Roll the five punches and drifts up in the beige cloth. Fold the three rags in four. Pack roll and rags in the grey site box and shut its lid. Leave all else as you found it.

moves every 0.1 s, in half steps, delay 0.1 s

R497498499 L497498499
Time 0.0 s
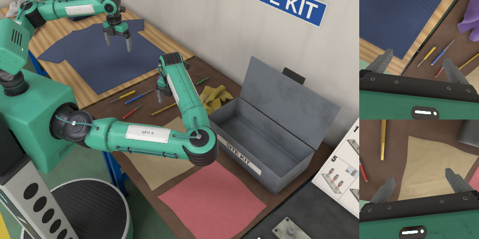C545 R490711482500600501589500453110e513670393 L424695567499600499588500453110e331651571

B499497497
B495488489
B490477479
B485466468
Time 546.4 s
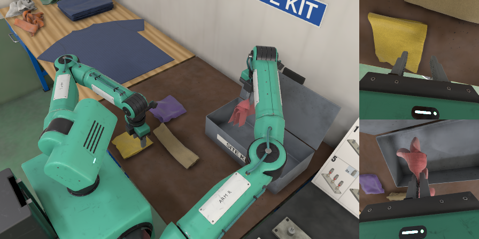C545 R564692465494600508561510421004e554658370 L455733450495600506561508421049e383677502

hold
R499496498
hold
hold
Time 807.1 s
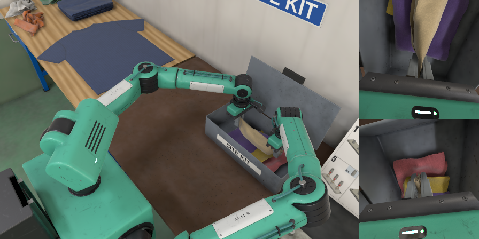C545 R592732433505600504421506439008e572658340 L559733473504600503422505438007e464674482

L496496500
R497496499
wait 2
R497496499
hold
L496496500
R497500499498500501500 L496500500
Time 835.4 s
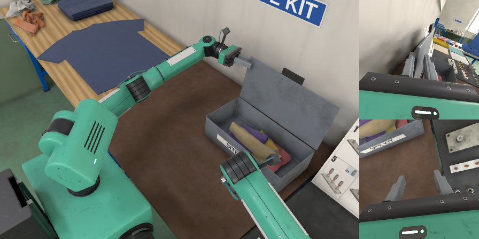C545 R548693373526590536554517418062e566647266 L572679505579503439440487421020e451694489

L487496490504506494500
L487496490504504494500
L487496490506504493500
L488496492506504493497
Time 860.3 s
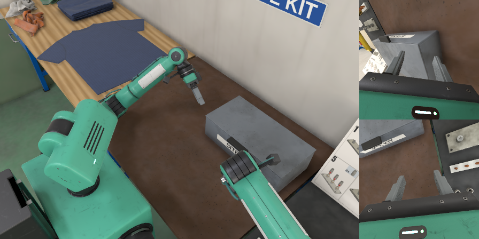C545 R548693373526590536554517418062e566647266 L520710482543574449493559580062e422722492

hold
L496498500
L496498500
L496498500499498503503
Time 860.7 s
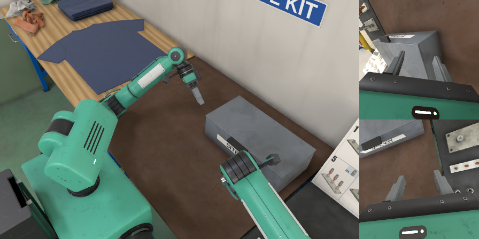C545 R548693373526590536554517418062e566647266 L519710482543574449493559580062e422722492

hold
L497496499
L496496500
hold
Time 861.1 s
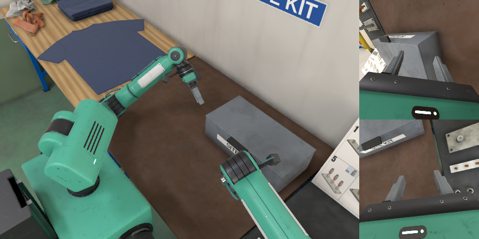C545 R548693373526590536554517418062e566647266 L519710482543575449491560580065e422722492

L496498500
L496498500502498499500
hold
L497496499501500502500
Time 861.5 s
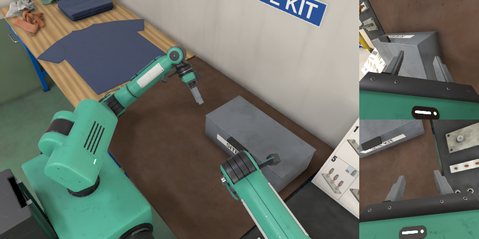C545 R548693373526590536554517418062e566647266 L518710483543575450491559580065e421722492

L497496499
hold
L496498500500498500500
L494496500
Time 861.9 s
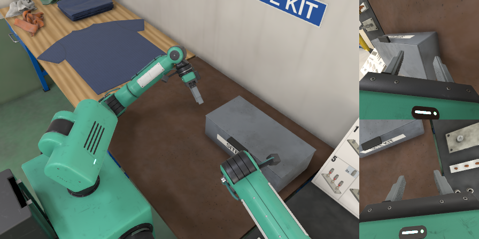C545 R548693373526590536554517418062e566647266 L518709483542575450490559580065e421722492

hold
hold
L497498499e497492503
L496496500501500502500e492486507
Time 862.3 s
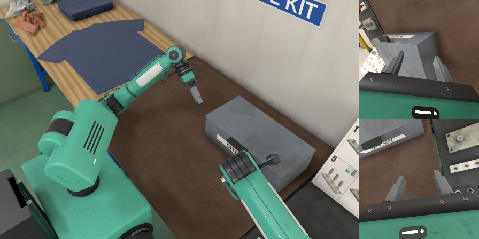C545 R548693373526590536554517418062e566647266 L518709483543575450490559580065e420721493

L496496500501498502500e490486508
L496498500e490490506
Le493492505
L497498499
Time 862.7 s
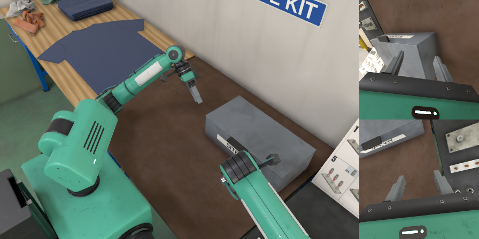C545 R548693373526590536554517418062e566647266 L517709483542576451489559580065e418718494

L496496500
hold
L496498500501498502500
L496498500
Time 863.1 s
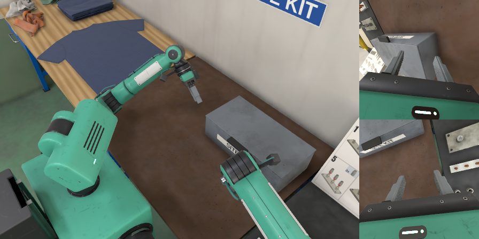C545 R548693373526590536554517418062e566647266 L517709483542576451488559580065e418718495

hold
L497496499
L496496500
L496498500500498500500
L496498500
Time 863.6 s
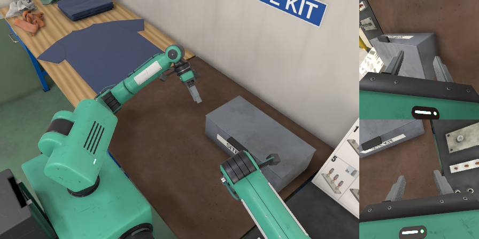C545 R548693373526590536554517418062e566647266 L516708483542576451487558580065e417718495

hold
L497498499501500502500
L497498499501500502503
L496496500
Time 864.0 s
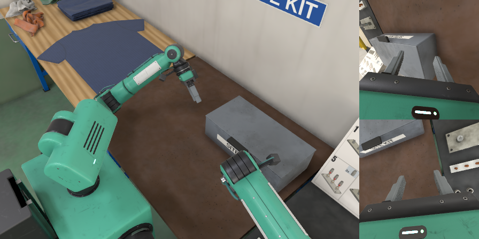C545 R548693373526590536554517418062e566647266 L516708483542577452486558580065e417718495

hold
L496496500500498500500
hold
L497498499
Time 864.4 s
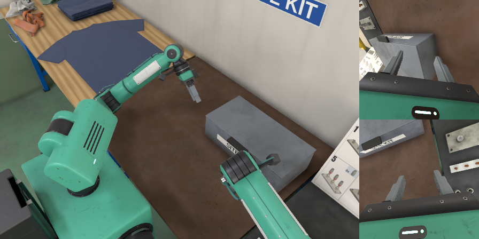C545 R548693373526590536554517418062e566647266 L515708484542577452485558580068e417718495

L496498500
L496498500501500502500
hold
L497496499500498500500
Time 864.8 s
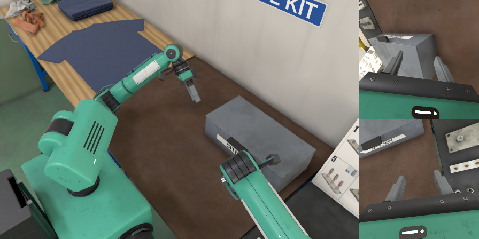C545 R548693373526590536554517418062e566647266 L515708484542577452485558580068e416717495

L496496500
hold
hold
L497498499
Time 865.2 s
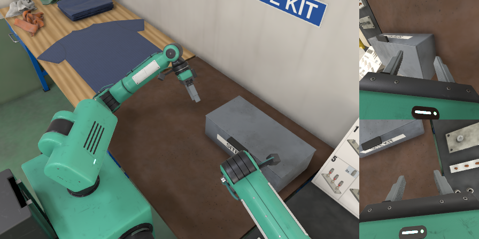C545 R548693373526590536554517418062e566647266 L514707484542577453484558580068e416717495

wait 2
L497498497501500502500
hold
L497496499
L496496500500498500500
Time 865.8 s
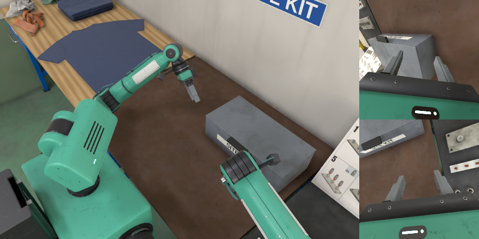C545 R548693373526590536554517418062e566647266 L514707484541578453483557580068e416717495

hold
L496498500
hold
L496496500
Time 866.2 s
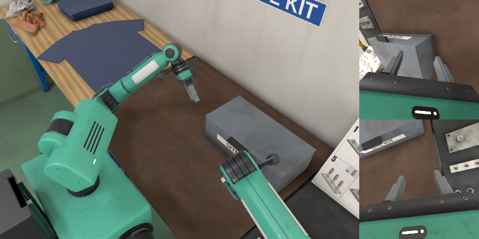C545 R548693373526590536554517418062e566647266 L513707484542578453483557580068e415717495

L496496500501498502500
hold
L497498499
L496498500
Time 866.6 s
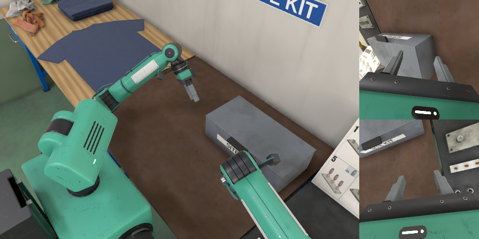C545 R548693373526590536554517418062e566647266 L513707484541578454482557580068e415717496

L496496500
hold
L497496499503498501500
L496498500
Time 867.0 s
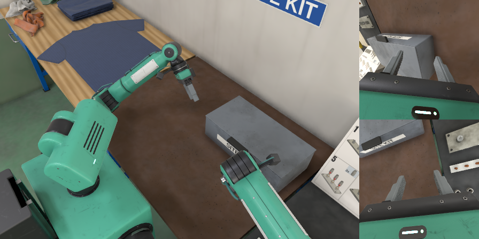C545 R548693373526590536554517418062e566647266 L513707484541579454481557580068e415717496

L496498500
hold
L497496499
L496496500500498500500
hold
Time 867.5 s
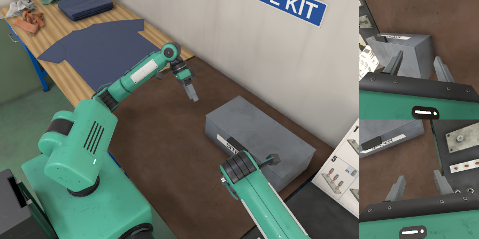C545 R548693373526590536554517418062e566647266 L512706484541579455480556580068e414716496

L496498500
L497498499501500502500
L497498499
L497496497
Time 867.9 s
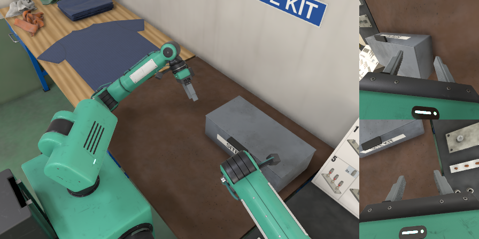C545 R548693373526590536554517418062e566647266 L512706484541579455479556580068e414716496

L495496498500498500503
L496498500
L496498500
hold
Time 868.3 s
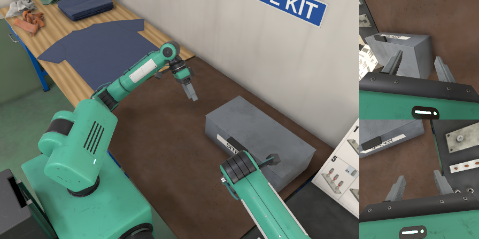C545 R548693373526590536554517418062e566647266 L511706484541580456478556580071e414716496

L497498499
L496498500501500502500
L496496500501498502500
hold
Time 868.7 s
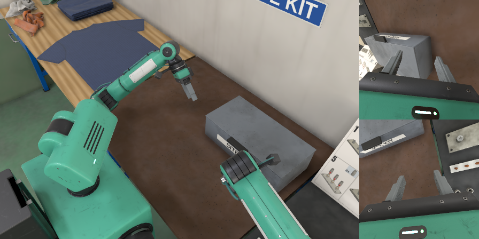C545 R548693373526590536554517418062e566647266 L511706485541580456478555580071e413716496

L497498499
L496498500
hold
L496496500
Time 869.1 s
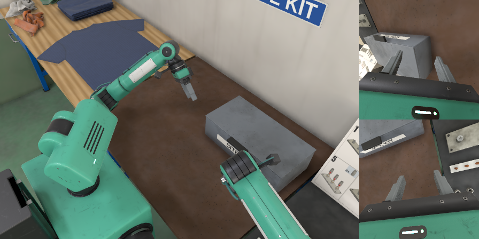C545 R548693373526590536554517418062e566647266 L510706485541580456477555580071e413715496

L496496500501498502500
hold
L497498499
L496498500
hold
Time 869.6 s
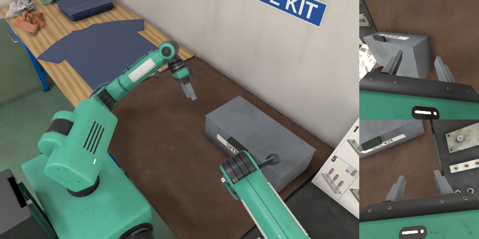C545 R548693373526590536554517418062e566647266 L510705485541581457476555580071e413715497

L496498500500498500500
hold
L497496499
L497496499501500502500
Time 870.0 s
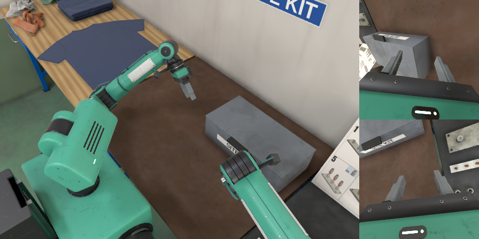C545 R548693373526590536554517418062e566647266 L509705485541581457475555580071e412715497

hold
L495498498
L495498498500498500500
L496498500
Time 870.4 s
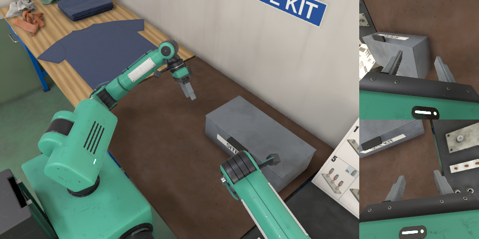C545 R548693373526590536554517418062e566647266 L509705485540581458475554580071e412715497

Le496496501
L497496499e493486505
Le491486506
L496498500e491486506
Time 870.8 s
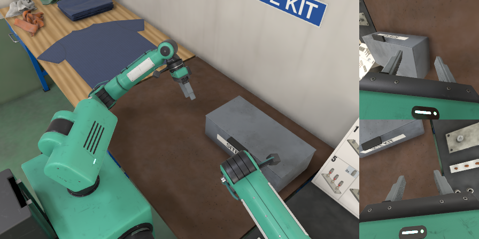C545 R548693373526590536554517418062e566647266 L508705485541581458474554580071e410713498

L496498500501498502500
hold
L497498497
hold
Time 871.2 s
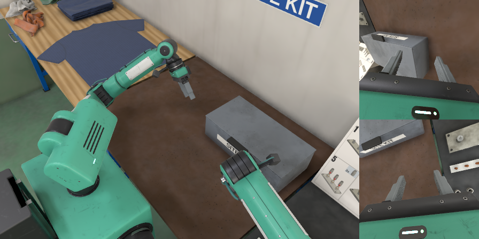C545 R548693373526590536554517418062e566647266 L508705485540582459473554580071e409711498

L496496500
hold
L497498499500498500500
L497498499
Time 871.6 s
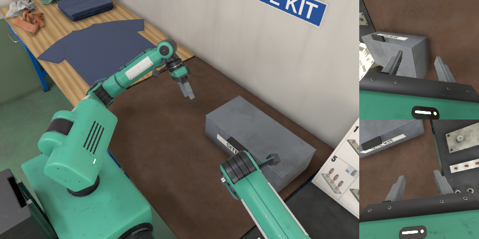C545 R548693373526590536554517418062e566647266 L507704485540582459473554580071e409711498

L496498500
L496496500501500502503
hold
L497498499
